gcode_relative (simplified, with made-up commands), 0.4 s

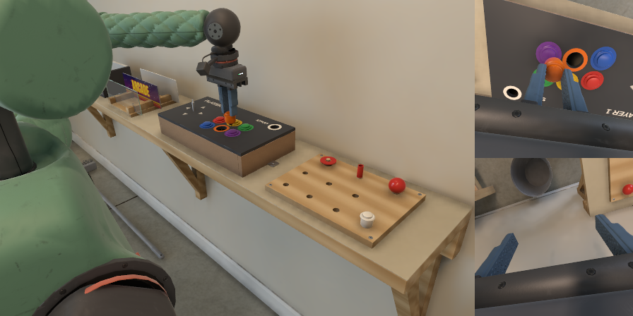R 657 -339 320, 0 0 -100, 0 100 0, 110. L 567 325 135, 0 0 -100, -7 100 0, 23. Camera 60 -426 491, 50 72 -49, 80 -60 -7

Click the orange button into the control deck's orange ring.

T1 G91 G1 X-0.1 Y0.9 Z0.3
T2 G91 G1 X-5.0 Y32.3 Z0.0 A-0.1 B0.0 C0.0 S13.0
